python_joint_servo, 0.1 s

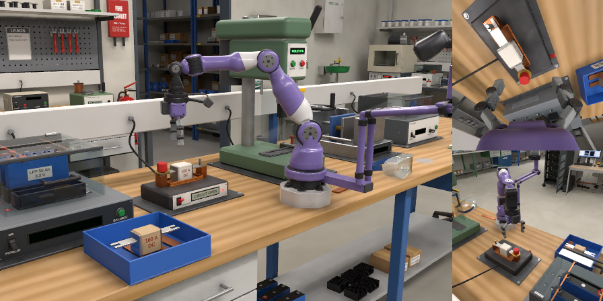R joints 40 25 75 -1 79 167, 287 -237 177, 1 0 -100, 43 90 0, 81. Camera 1073 833 447, -66 -72 -22, -74 67 0
arm.servo_j([0.694, 0.438, 1.315, -0.015, 1.381, 2.912])
arm.gripper.move(0.081)

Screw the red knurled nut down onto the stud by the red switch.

arm.servo_j([0.695, 0.396, 1.360, -0.018, 1.385, 2.902])
arm.gripper.move(0.082)
